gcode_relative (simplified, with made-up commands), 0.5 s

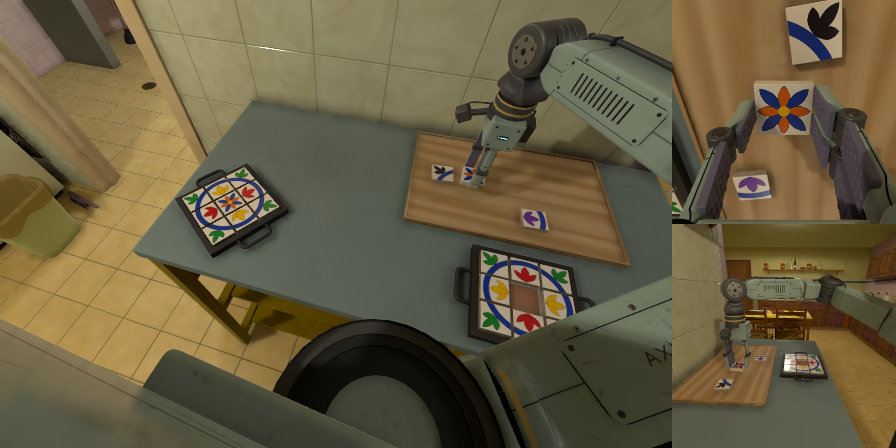R 744 -99 70, 2 0 -100, 100 2 2, 47. Base. Head 20 55. Camera 224 25 512, 54 20 -82, 35 -94 0

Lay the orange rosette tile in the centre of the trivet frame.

G91 G1 X-123.5 Y-66.8 Z-1.7 A0.0 B-0.1 C1.5 S37.5
